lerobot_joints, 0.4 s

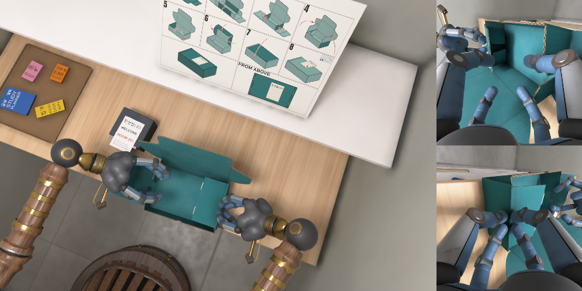R joints 48 19 -35 74 56 -102 -61, 605 -268 89, -2 72 -69, 65 54 54, 17, tips 0 -18 179, 18 0 179, 0 18 179, -18 0 179. L joints -24 8 22 83 55 -86 -42, 602 -41 117, 5 -85 -53, -73 34 -60, 75, tips 0 47 179, 48 0 179, 0 -47 179, -40 -4 177. Torso joints 565. Base. Camera 573 -262 1134, 21 8 -97, 35 -94 0
{"right_j1.pos": 48.2, "right_j2.pos": 18.7, "right_j3.pos": -34.5, "right_j4.pos": 73.7, "right_j5.pos": 55.5, "right_j6.pos": -101.7, "right_j7.pos": -60.8, "right_grip.pos": 9, "right_thumb_x.pos": 0.0, "right_thumb_y.pos": -18.1, "right_thumb_z.pos": 178.8, "right_index_x.pos": 18.1, "right_index_y.pos": -0.1, "right_index_z.pos": 179.0, "right_middle_x.pos": 0.3, "right_middle_y.pos": 18.4, "right_middle_z.pos": 178.8, "right_ring_x.pos": -18.3, "right_ring_y.pos": 0.1, "right_ring_z.pos": 178.8, "left_j1.pos": -24.1, "left_j2.pos": 7.7, "left_j3.pos": 22.1, "left_j4.pos": 83.4, "left_j5.pos": 55.0, "left_j6.pos": -85.9, "left_j7.pos": -41.8, "left_grip.pos": 38, "left_thumb_x.pos": 0.0, "left_thumb_y.pos": 47.2, "left_thumb_z.pos": 178.8, "left_index_x.pos": 48.0, "left_index_y.pos": -0.2, "left_index_z.pos": 179.1, "left_middle_x.pos": -0.1, "left_middle_y.pos": -47.4, "left_middle_z.pos": 178.6, "left_ring_x.pos": -40.2, "left_ring_y.pos": -4.3, "left_ring_z.pos": 177.0, "t1.pos": 564.9, "forward.pos": 0.0, "left.pos": 0.0, "turn_left.pos": 0.0}

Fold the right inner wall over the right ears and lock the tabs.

{"right_j1.pos": 48.3, "right_j2.pos": 18.0, "right_j3.pos": -35.0, "right_j4.pos": 73.9, "right_j5.pos": 53.9, "right_j6.pos": -100.4, "right_j7.pos": -61.5, "right_grip.pos": 9, "right_thumb_x.pos": 0.0, "right_thumb_y.pos": -17.9, "right_thumb_z.pos": 178.9, "right_index_x.pos": 8.2, "right_index_y.pos": -27.0, "right_index_z.pos": 171.0, "right_middle_x.pos": 0.2, "right_middle_y.pos": 18.1, "right_middle_z.pos": 178.8, "right_ring_x.pos": -18.5, "right_ring_y.pos": 0.0, "right_ring_z.pos": 179.0, "left_j1.pos": -24.1, "left_j2.pos": 8.2, "left_j3.pos": 22.0, "left_j4.pos": 82.1, "left_j5.pos": 54.7, "left_j6.pos": -86.3, "left_j7.pos": -40.7, "left_grip.pos": 39, "left_thumb_x.pos": 0.0, "left_thumb_y.pos": 47.5, "left_thumb_z.pos": 178.8, "left_index_x.pos": 48.1, "left_index_y.pos": -0.2, "left_index_z.pos": 179.0, "left_middle_x.pos": 0.0, "left_middle_y.pos": -47.5, "left_middle_z.pos": 178.6, "left_ring_x.pos": -55.9, "left_ring_y.pos": 4.7, "left_ring_z.pos": 179.9, "t1.pos": 563.2, "forward.pos": 0.0, "left.pos": 0.0, "turn_left.pos": 0.0}
